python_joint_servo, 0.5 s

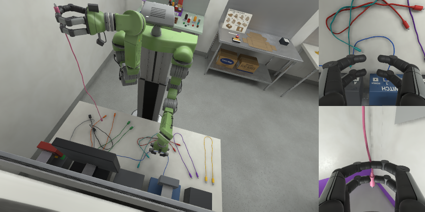R joints -32 63 72 38 51 108 63, 466 -255 853, 45 -89 3, 89 46 0, 0, tips 17 -6 129, 18 4 129, -18 11 129, -18 -10 129. L joints 2 0 67 50 119 149 27, 553 210 129, 5 0 -100, 0 100 0, 23, tips 18 19 131, 18 -20 130, -18 -20 131, -18 19 130. Torso joints 745. Base. Camera 893 155 1124, -59 -2 -81, -22 96 14
right.servo_j([-0.552, 1.096, 1.264, 0.660, 0.886, 1.882, 1.092])
right.gripper.move(0.000)
right.move_thumb(0.017, -0.006, 0.129)
right.move_index(0.018, 0.004, 0.129)
right.move_middle(-0.018, 0.011, 0.129)
right.move_ring(-0.018, -0.010, 0.129)
left.servo_j([0.028, -0.001, 1.163, 0.866, 2.080, 2.603, 0.478])
left.gripper.move(0.023)
left.move_thumb(0.018, 0.019, 0.131)
left.move_index(0.018, -0.020, 0.130)
left.move_middle(-0.018, -0.020, 0.131)
left.move_ring(-0.018, 0.019, 0.130)
torso.move(0.745)
base.move(0.000, 0.000, 0.000)

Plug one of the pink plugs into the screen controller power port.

right.move_thumb(0.018, 0.015, 0.112)
right.move_index(0.018, -0.027, 0.099)
right.move_middle(-0.018, -0.020, 0.102)
right.move_ring(-0.018, 0.022, 0.101)
left.move_middle(-0.018, -0.020, 0.130)
